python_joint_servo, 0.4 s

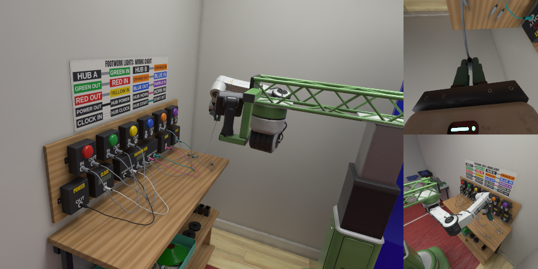R joints 97 106 -80 103 -105 94 -95, 670 -408 319, 10 -53 -84, 98 19 0, 14. Torso joints 410. Base. Camera 210 1095 753, 32 -89 -33, -92 -37 9
arm.servo_j([1.691, 1.846, -1.398, 1.802, -1.836, 1.633, -1.659])
arm.gripper.move(0.014)
torso.move(0.410)
base.move(0.000, 0.000, 0.000)

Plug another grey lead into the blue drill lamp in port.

arm.servo_j([1.782, 1.987, -1.215, 1.748, -1.774, 1.648, -1.865])
arm.gripper.move(0.000)
